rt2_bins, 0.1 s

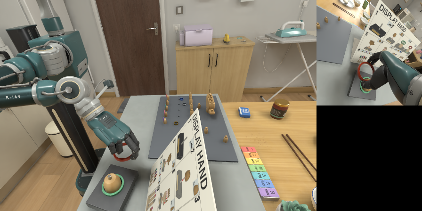R 374 -497 136, -1 0 -100, 86 -52 -1, 63, tips 14 8 125, 23 86 125, 7 86 125, -10 43 56, -22 42 51. Base. Camera 498 -838 513, -1 83 -55, 100 -5 -9

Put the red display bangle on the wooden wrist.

0 115 116 125 128 128 126 126 128 128 128 128 128 128 128 128 128 128 128 128 128 128 128 128 128 128
